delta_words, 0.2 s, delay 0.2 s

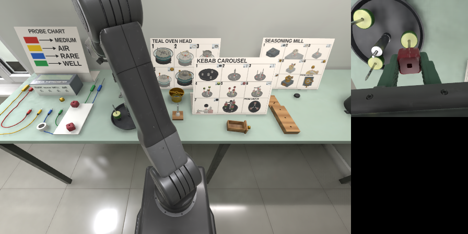R -249 493 609, 0 100 0, 3 0 100, 32. Base. Head 0 50. Camera 1506, 0 77 64, 100 0 0

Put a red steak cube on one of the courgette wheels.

R left 1 down 10 tipaway 0 close 6 B500500500
